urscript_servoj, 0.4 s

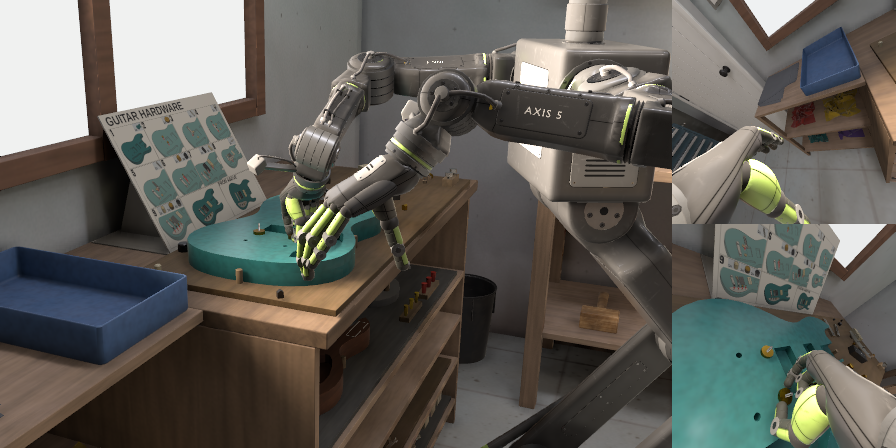R joints 89 6 -109 78 73 -103 147, 509 -70 51, 1 0 -100, 27 -96 0, 12, tips 16 28 107, 18 64 108, 7 45 63, -10 43 56, -22 41 51. L joints 68 93 -62 120 72 -64 38, 419 421 184, 0 0 -100, -99 -11 0, 96, tips 15 12 123, 21 -106 124, 4 -106 125, -13 -107 122, -28 -104 102. Torso joints 370. Base. Camera 468 1281 496, -3 -96 -29, -100 3 1
servoj([1.5587, 0.1062, -1.8940, 1.3673, 1.2689, -1.7927, 2.5709]) # right
rq_move(224) # right
set_thumb([0.016, 0.028, 0.107]) # right
set_index([0.018, 0.064, 0.108]) # right
set_middle([0.007, 0.045, 0.063]) # right
set_ring([-0.010, 0.043, 0.056]) # right
set_little([-0.022, 0.041, 0.051]) # right
servoj([1.1852, 1.6259, -1.0820, 2.0937, 1.2575, -1.1227, 0.6631]) # left
rq_move(0) # left
set_thumb([0.015, 0.012, 0.123]) # left
set_index([0.021, -0.106, 0.124]) # left
set_middle([0.004, -0.106, 0.125]) # left
set_ring([-0.013, -0.107, 0.122]) # left
set_little([-0.028, -0.104, 0.102]) # left
set_torso([0.370])
set_base([0.000, 0.000, 0.0000])

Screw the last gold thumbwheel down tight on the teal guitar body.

servoj([1.6662, 0.3439, -2.0310, 1.7796, 0.9160, -1.3348, 1.9955]) # right
rq_move(216) # right
set_thumb([0.016, 0.026, 0.107]) # right
set_index([0.017, 0.066, 0.108]) # right
set_middle([0.007, 0.045, 0.062]) # right
set_little([-0.021, 0.041, 0.052]) # right
servoj([1.1803, 1.6281, -1.0877, 2.0945, 1.2523, -1.1132, 0.6657]) # left
set_torso([0.372])
set_base([0.000, 0.000, 0.0001])
